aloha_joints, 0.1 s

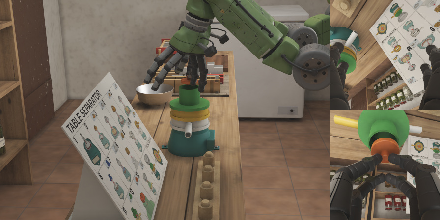R joints -20 -11 71 71 120 143 41, 530 -50 237, 34 7 -94, -19 98 0, 8, tips 18 -11 146, 18 13 146, -18 7 143, -18 -6 143. L joints -10 -11 71 73 119 149 -11, 541 118 249, 34 -6 -94, 73 65 22, 126, tips 18 74 147, 18 -74 146, -18 -74 146, -18 74 146. Torso joints 736. Base. Camera 444 1362 594, 10 -94 -32, -100 -9 -3
[-0.171, -0.187, 1.234, 1.275, 2.078, 2.598, -0.194, 1.00, 0.018, 0.074, 0.147, 0.018, -0.074, 0.146, -0.018, -0.074, 0.146, -0.018, 0.074, 0.146, -0.345, -0.198, 1.233, 1.246, 2.103, 2.498, 0.709, 0.07, 0.018, -0.011, 0.146, 0.018, 0.013, 0.146, -0.018, 0.007, 0.143, -0.018, -0.006, 0.143, 0.736, 0.000, 0.000, 0.000]

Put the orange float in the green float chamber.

[-0.172, -0.186, 1.234, 1.274, 2.078, 2.598, -0.194, 1.00, 0.018, 0.073, 0.147, 0.018, -0.074, 0.146, -0.018, -0.074, 0.146, -0.018, 0.074, 0.146, -0.339, -0.202, 1.206, 1.265, 2.123, 2.475, 0.723, 0.00, 0.018, -0.003, 0.143, 0.018, 0.000, 0.141, -0.018, 0.002, 0.141, -0.018, -0.001, 0.141, 0.736, 0.000, 0.000, 0.000]
